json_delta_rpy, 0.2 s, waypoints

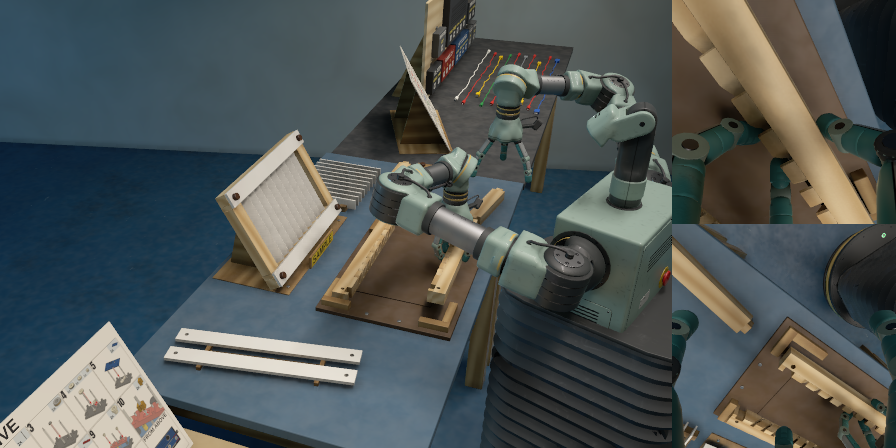R 443 -281 1030, -1 0 -100, -44 90 0, 142, tips 0 -82 147, 71 41 147, -71 41 147. L 421 -14 898, -1 3 -100, -94 -34 0, 41, tips 0 38 147, 23 -14 145, -16 -13 146. Base. Camera -391 1361 1886, 57 -66 -50, -76 -65 0

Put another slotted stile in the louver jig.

{"right": {"position": {"x": 0.0, "y": -0.2, "z": 0.0}}, "left": {"position": {"x": -0.8, "y": 2.5, "z": -10.6}, "rotation": {"roll": -0.3, "pitch": 0.0, "yaw": 0.3}, "grip": 0.18, "thumb": {"thumb_x": 0.0, "thumb_y": -8.4, "thumb_z": -1.9}, "index": {"index_x": -1.3, "index_y": 3.0, "index_z": -1.1}, "middle": {"middle_x": 3.0, "middle_y": 6.1, "middle_z": -2.4}}, "base": {"forward": 0.3, "left": 0.5, "turn_left": 0.0}}
